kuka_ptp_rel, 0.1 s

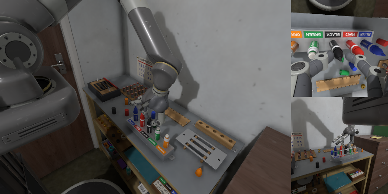R joints -24 56 -49 127 -82 -63 22, 439 -78 128, 0 25 -97, 3 97 25, 24, tips 0 -24 176, 30 122 160, 0 23 179, -30 125 157. Torso joints 913. Base. Camera 80 -430 584, 57 61 -55, 74 -67 2

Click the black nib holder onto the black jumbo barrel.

PTP_REL {A1 -0.18, A2 -0.04, A3 0.11, A4 0.04, A5 0.05, A6 0.13, A7 0.10}
GRIP(23.0)
